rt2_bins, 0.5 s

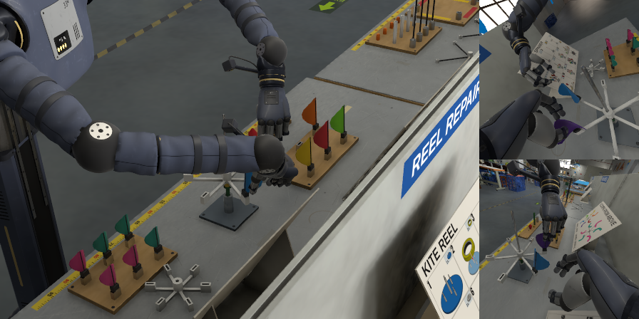R 574 -45 209, -40 15 -90, 34 94 0, 33, tips 15 23 124, 24 70 125, 6 70 125, -10 40 66, -21 39 59. L 536 117 204, -2 -5 -100, -30 95 -4, 18, tips 15 -30 124, 24 -64 126, 7 -64 126, -10 -40 65, -22 -39 59. Base. Camera 983 -1290 1139, -29 78 -55, 95 31 -5

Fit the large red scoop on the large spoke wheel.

0 128 128 128 128 128 128 167 128 128 128 128 128 128 128 128 128 128 128 128 128 128 128 139 164 160 130 128 161 221 128 127 128 128 129 128 127 129 128 128 128 129 128 128 129 128 128 128
